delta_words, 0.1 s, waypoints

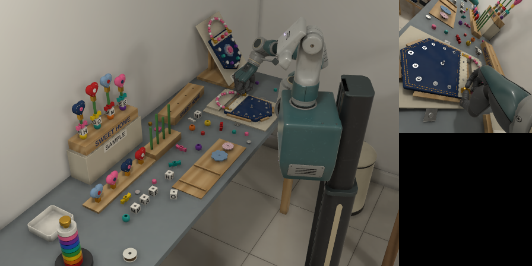R 200 1124 1916, -1 100 -1, -79 -2 -61, 0, tips 17 36 103, 19 57 103, 6 44 71, -10 41 63, -21 39 57. Base. Camera 1155, 0 57 82, 100 0 0

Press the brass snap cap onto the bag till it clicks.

R right 1 down 7 ccw 1 tipright 1t501500503i500498504m500500501r500500501l500500500 B500500501
